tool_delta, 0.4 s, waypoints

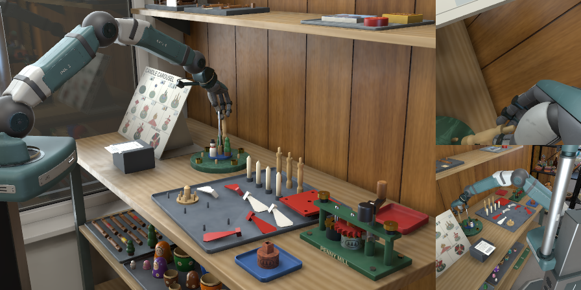R 5 478 1803, 22 97 -8, 51 -4 86, 11, tips 15 33 124, 24 58 126, 6 59 125. Base. Camera 637, -1 31 95, 100 3 0

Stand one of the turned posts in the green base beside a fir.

R508501517500500500489t502510497i499492497m500497499 B500500500
